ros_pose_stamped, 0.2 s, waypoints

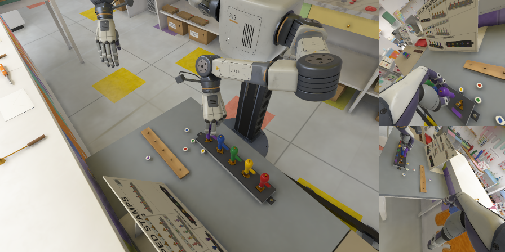R 540 -319 1112, 0 0 -100, 65 76 0, 96, tips 15 -12 123, 21 106 124, 4 106 125, -13 107 122, -28 104 102. L 492 152 989, 1 -1 -100, -61 -79 1, 19, tips 15 -28 125, 25 -61 126, 6 -63 125, -10 -43 55, -22 -42 51. Base. Camera 885 500 1638, -42 -48 -77, -71 70 -5
right_pose: {position: {x: 0.5403, y: -0.3189, z: 1.1122}, orientation: {x: -0.343, y: -0.939, z: 0.001, w: 0.000}}
right_gripper: {position: 0.0960}
right_thumb: {thumb_x: 0.0150, thumb_y: -0.0120, thumb_z: 0.1231}
right_index: {index_x: 0.0211, index_y: 0.1057, index_z: 0.1242}
right_middle: {middle_x: 0.0040, middle_y: 0.1063, middle_z: 0.1253}
right_ring: {ring_x: -0.0125, ring_y: 0.1067, ring_z: 0.1216}
right_little: {little_x: -0.0281, little_y: 0.1044, little_z: 0.1022}
left_pose: {position: {x: 0.4919, y: 0.1523, z: 0.9894}, orientation: {x: 0.946, y: -0.323, z: 0.006, w: 0.005}}
left_gripper: {position: 0.0194}
left_thumb: {thumb_x: 0.0148, thumb_y: -0.0276, thumb_z: 0.1245}
left_index: {index_x: 0.0249, index_y: -0.0608, index_z: 0.1257}
left_middle: {middle_x: 0.0061, middle_y: -0.0632, middle_z: 0.1250}
left_ring: {ring_x: -0.0098, ring_y: -0.0432, ring_z: 0.0555}
left_little: {little_x: -0.0222, little_y: -0.0419, little_z: 0.0507}
base: {forward: 0.0000, left: 0.0000, turn_left: 0.000}

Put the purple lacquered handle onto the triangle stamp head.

right_pose: {position: {x: 0.5402, y: -0.3191, z: 1.1129}, orientation: {x: -0.343, y: -0.939, z: 0.000, w: 0.000}}
right_ring: {ring_x: -0.0126, ring_y: 0.1067, ring_z: 0.1216}
left_pose: {position: {x: 0.4738, y: 0.1367, z: 0.9786}, orientation: {x: 0.991, y: -0.131, z: -0.003, w: 0.000}}
left_gripper: {position: 0.0055}
left_thumb: {thumb_x: 0.0176, thumb_y: -0.0454, thumb_z: 0.1197}
left_index: {index_x: 0.0225, index_y: -0.0500, index_z: 0.1221}
left_middle: {middle_x: 0.0064, middle_y: -0.0569, middle_z: 0.1223}
left_ring: {ring_x: -0.0099, ring_y: -0.0434, ring_z: 0.0553}
left_little: {little_x: -0.0218, little_y: -0.0419, little_z: 0.0507}
base: {forward: 0.0000, left: 0.0002, turn_left: 0.000}
